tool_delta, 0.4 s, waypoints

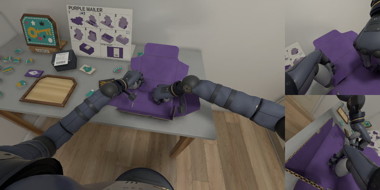R 89 586 377, 4 98 17, -97 0 23, 0, tips 14 50 115, 23 43 123, 4 48 124, -10 42 60, -21 40 54. L -1 547 478, 43 83 35, -42 52 -74, 0, tips 21 -44 80, 17 -47 124, 6 -44 74, -10 -40 66, -22 -39 59. Base. Camera 603, 0 81 59, 100 0 0

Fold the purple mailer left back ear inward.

R502499509501500500501t496490504i505510504m500505502r500500500l500500500 L498496510502500505500t500499501i499498501m500501500r500500500l500500500 B500500500
